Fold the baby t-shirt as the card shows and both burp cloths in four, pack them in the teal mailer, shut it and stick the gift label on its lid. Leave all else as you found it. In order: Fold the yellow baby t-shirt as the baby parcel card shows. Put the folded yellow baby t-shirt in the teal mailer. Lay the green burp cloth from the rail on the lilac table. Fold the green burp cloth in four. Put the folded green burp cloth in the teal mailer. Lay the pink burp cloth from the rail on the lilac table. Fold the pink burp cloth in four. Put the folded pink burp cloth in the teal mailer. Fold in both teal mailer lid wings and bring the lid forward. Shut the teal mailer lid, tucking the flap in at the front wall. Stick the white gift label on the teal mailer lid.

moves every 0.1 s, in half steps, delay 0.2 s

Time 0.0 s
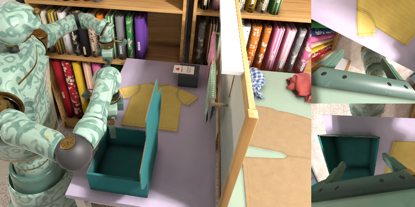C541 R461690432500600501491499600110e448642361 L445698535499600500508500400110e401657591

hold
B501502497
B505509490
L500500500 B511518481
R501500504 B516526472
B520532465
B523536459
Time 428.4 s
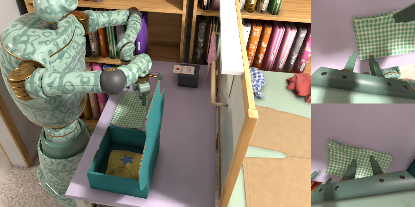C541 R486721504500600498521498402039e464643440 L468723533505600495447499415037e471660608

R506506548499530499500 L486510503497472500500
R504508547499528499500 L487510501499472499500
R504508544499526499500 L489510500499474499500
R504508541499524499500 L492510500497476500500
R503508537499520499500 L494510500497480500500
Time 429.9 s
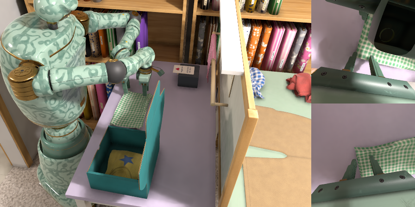C541 R488729529499600495483495402039e461653468 L464730533508600495482496402037e471664607

R499500501
hold
hold
R500500500 L500502503
R500504500501500499500 L501504504
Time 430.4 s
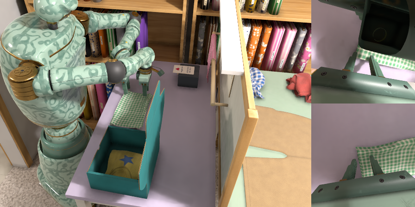C541 R488730530499600495483495402039e461654469 L464730533508600495482496402037e471665607

R500506500 L501506504
R499508499 L501506504
R499508499 L503508506
R500508500 L503508506499498499503
R500506500 L501506504
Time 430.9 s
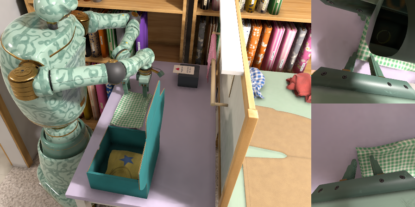C541 R488732530499600496483496402039e461655469 L464732534508600495482496402037e470666608

R499504501 L500504503
hold
hold
R499500499 L500500500
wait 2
R500498500
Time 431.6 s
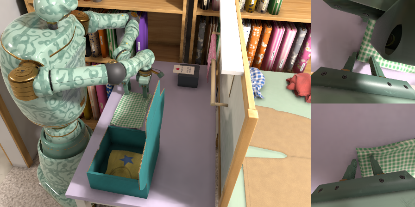C541 R488733530499600496483496402039e461656469 L465734535508599494483496402040e469666609

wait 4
R499502499 L500502500
R499504499 L500504500
R500506500 L500504500
R500506500 L499504499
R499506501 L499504499
R499504499 L500504500
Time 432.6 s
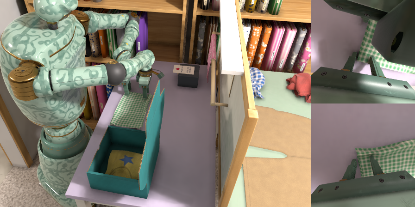C541 R489734530499600496483496402039e461656469 L465734535508599494483496402040e469667609

R499504499 L500504500
R499506499500500500495 L500504500500500500494
R499506499 L499504499
R499504499500500500494 L497502497500500500490
R500502497 L499502496
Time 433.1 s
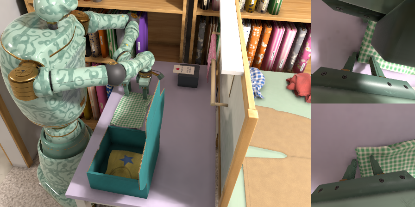C541 R488735530499600496483496402034e460657469 L465736535508599494483496402034e469668609

R499502496500500500494 L500502497500500500495
R499504496 L500504497
R500504497500500500495 L500506497500500500494
R500504497
R500504497500500500495 L500504500501500501494
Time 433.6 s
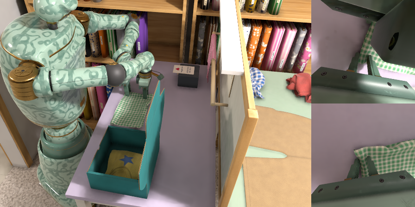C541 R488735529500600496483496402019e461657469 L465736534508599494483495402020e469668608

R499504496 L499504499
R499504496500500500496 L499504499500500500496
L500504497
R500504497501500501495 L500504497500500500495
R499504496501500501495 L499504496501500501495
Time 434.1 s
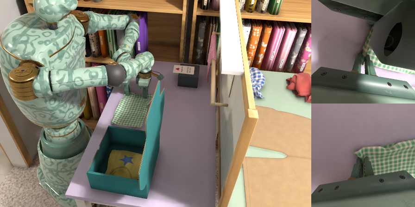C541 R488735528500600495483495402010e461657468 L465736533508599494483495402011e469668608

R500506494
R500504494
hold
L499504499500500500490
hold
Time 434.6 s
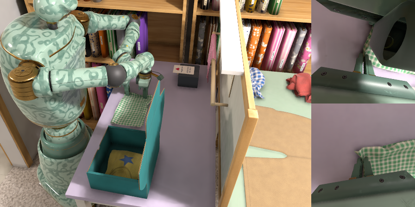C541 R488735528499600496483496402008e461657467 L465736533508600494483495402005e470668607

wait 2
R500502497 L499502501
R500498497 L497500500501500501500
R501494496 L499494499
R501488496500502500500 L499488499503500503500
R501482496 L499482499
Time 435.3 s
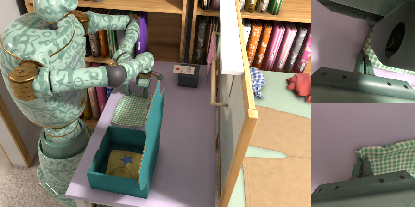C541 R488735528499600496483496402008e461656466 L465736533508600494483496402005e471668606

R501482496 L499482496503498503500
R500482494503500500500 L499482496
R501480493 L499480493503500500500
R500476492504500499500 L497476492504500499500
R500476489504500499500 L497476489506500500500
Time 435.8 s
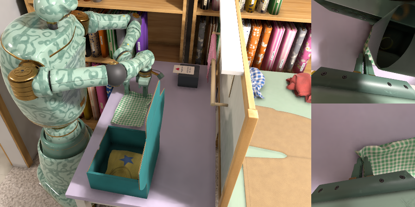C541 R488731526499600497482497402008e462653464 L465732532506600496483497401005e473665604

R500476483506500500500 L499476487506500500500
R500474483506500500500 L499474484506500500500
R500474483507498499500 L497474483506500500500
R499476482 L496476482506500500500
R497480480504500499500 L497480480506500500500
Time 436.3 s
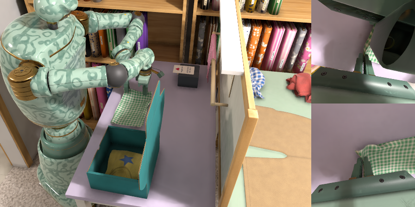C541 R488724523500600501482501402007e464649456 L465725528507600500483502401005e478659597

R497482480504500499500 L496484482504500499500
R497484480506500500500 L496486482504500499500
R497486480506500500500 L494486480506500500500
R499488479504500499500 L496488479506500500500
R497490477504500499500 L496490476504500499500
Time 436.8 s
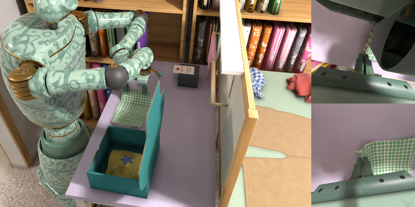C541 R488720518500600506482506402007e465647448 L464721523508600505483506402005e482654588

R496490476506500500500 L494490475504500499500
R496490476506500500500 L494490475506500500500
R496492473504500499500 L494490475506500500500
R496494473504500499500 L494492475504500499500
R494494475504500499500 L494494475504500499500
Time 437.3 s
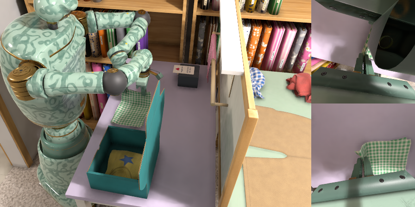C541 R487717512501599511482511402007e465645439 L464718517508599510483511402004e485650577

R496496476504500499500 L494496475504500499500e504498459
R496498476504500499500 L493500473506500500500
R494502475 L493502473
R493504473503500500500 L493504473503500500500
R492506475503500500500 L492504475503500500500
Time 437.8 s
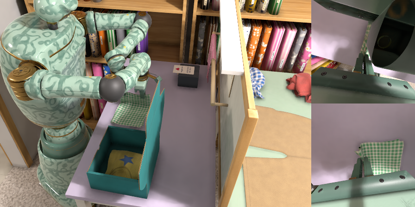C541 R486717506502599514482514403007e463645430 L462718510509599514483515403004e486649567

R493506476504500499500 L492506475503500500500
R493508473 L493508473503500500500
R493510473503500500500 L493510473
R492510475 L490510473501500499500
R492510477503498500500 L492510475501500499500
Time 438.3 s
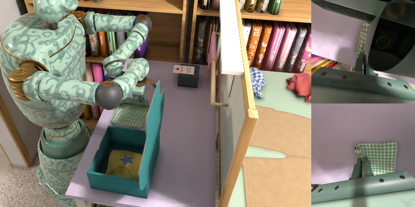C541 R484718499503599517482517403007e461647422 L461719503509598516483518403004e486649558

R492510477 L492510475e496512470
R493512476 L492512475e494516472
R493514476 L492514475501500499500e494516472
R490518476 L492516475
R489520475 L492518475500500500500
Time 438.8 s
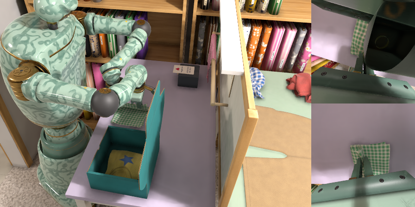C541 R483722493503598518483519403007e459649415 L459722497510598517483519403004e485652549

R490520476 L492518475
R493516479 L490518479
R494512486 L493514484
R496508490 L496508490
hold
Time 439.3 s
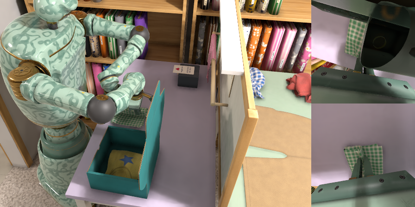C541 R480726487503598519483519403007e457651411 L457727490510598518483519403004e483656543

L499500499
hold
hold
R499504496 L499504496
R497508492501500501500 L497508489
R496512487 L496510484
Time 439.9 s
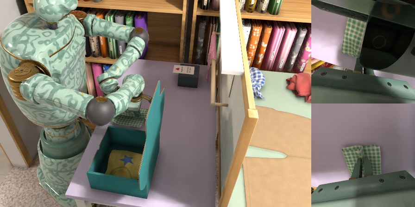C541 R480727486503598518483519403007e457651410 L457728489510598518483519403004e482657542

R497512486 L496512482
R496512484 L496512484497500500500
R497510486497500500500 L497512486
R497508489494500500500 L497508489496500501500
R497506492494500500500 L499506490494500500500
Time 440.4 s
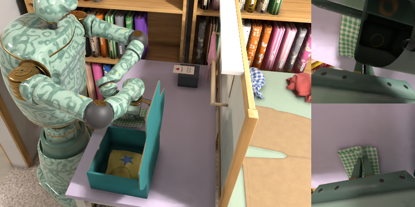C541 R479731482502598519483519403007e455653407 L456731485510598517483518403004e481660539

hold
R499500499
hold
hold
R499500496499500501507 L497500497501500501510
R497498492499500501518 L496500493501502501521
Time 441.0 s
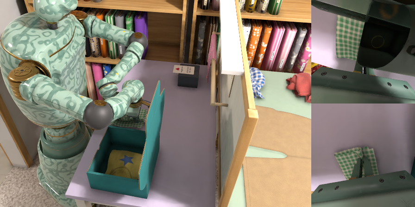C541 R479732481502599516483516403007e455653407 L456732484510599514483516403004e481661539

R497498486497500500500 L496500487499502501500
R496498484497500500511 L496500484497500500511
R496500484497500500500 L496498484497500500500
R496500484497500500512 L496498484497500500512e497510494
R497500486496500501500 L497498486496500501500
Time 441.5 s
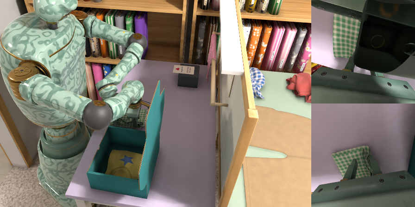C541 R479732478501599514483514403036e454652406 L455733481509599514483515403036e480661537

R499498490 L499500490
R499498496 L499500496497500500500
hold
hold
hold
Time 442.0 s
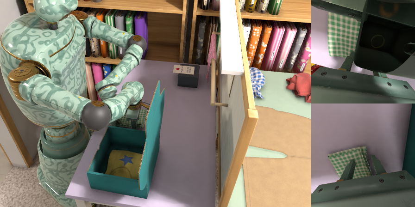C541 R478732475501599512483512402048e454651405 L454733478508599511483512402048e480663537

R501500501497500500497 L500500500497500500497
R500502503494500500500 L500502500494500500500
R500504503492500500500 L500502503494500500500
L503502503494500500500
R500500500497500500500
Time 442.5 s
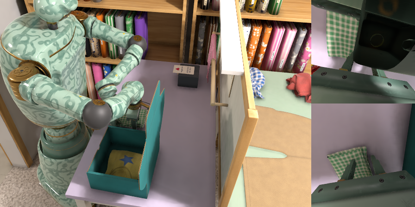C541 R478732476501600509483509402045e455651407 L455733479508599508483509402045e480664538

hold
L497500500
hold
R499500501
R499502501 L500502500499500499500
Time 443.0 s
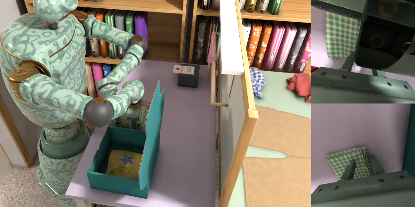C541 R478733476501600507483507402045e456651408 L455733479508599507483508402045e480665539

R499504501
L499504501
R499504501 L499504501
R499504501 L499504501500498500500
R500504500 L501504501
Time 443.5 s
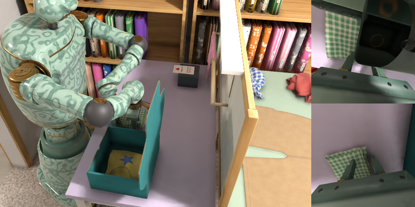C541 R478733476501600508483507402045e456651408 L455734479509599506483507402045e480665540

R500504500 L500504500
R499504501500500500493 L500504500500500500492
R499502504 L500502503
R500500506500500500491 L500500506501500499487
R500500506501500499500 L499500507
